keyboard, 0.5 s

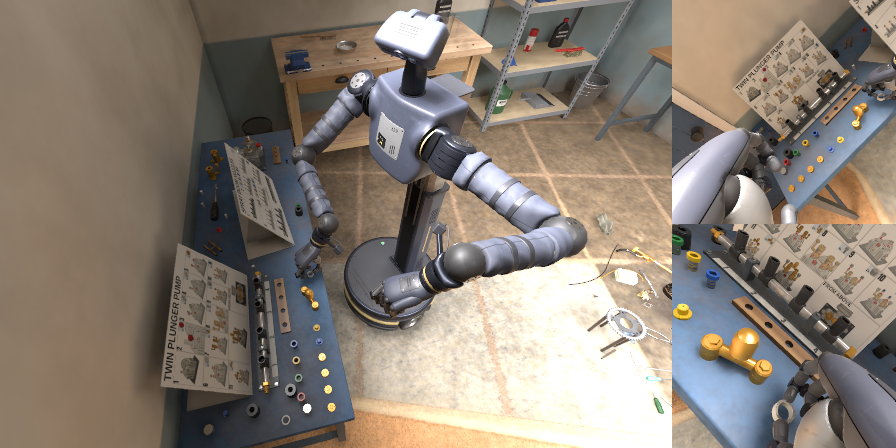R -132 1032 605, 4 99 -12, -87 -2 -49, 10, tips 18 29 107, 18 63 108, 6 45 63, -10 42 56, -22 42 51. L 115 707 335, 0 100 0, 100 0 2, 23, tips 17 -21 106, 16 -73 108, 6 -44 74, -10 -40 66, -21 -39 60. Base. Camera 1860, -3 77 63, 100 4 0

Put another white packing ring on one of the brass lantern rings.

R> a18 r76 w34 x10
